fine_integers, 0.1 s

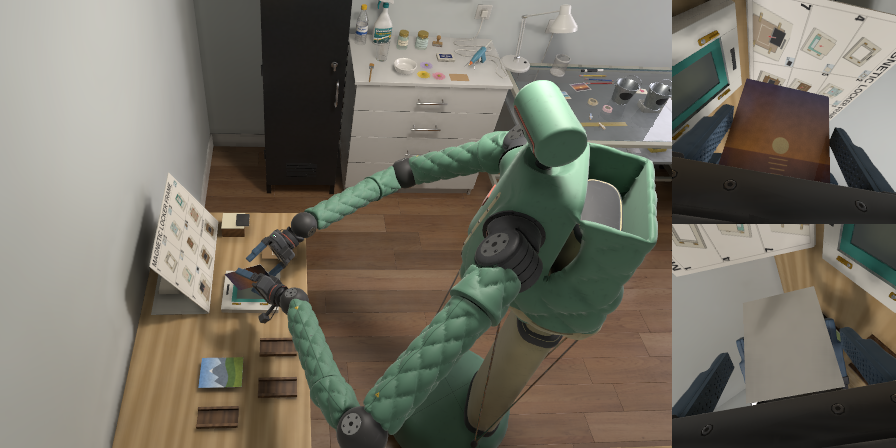R 781 234 175, 40 85 -33, -39 -16 -91, 110. L 796 283 158, 90 -29 -33, 38 16 91, 99. Camera 264 1205 1609, 18 -65 -74, -94 -34 7
78063,23359,17452,-17787,6784,-1043,11000,79642,28259,15845,14105,13626,6597,9914

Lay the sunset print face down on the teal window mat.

77900,24830,17266,-17777,6794,-1064,11000,79612,28244,15846,14109,13632,6588,9422
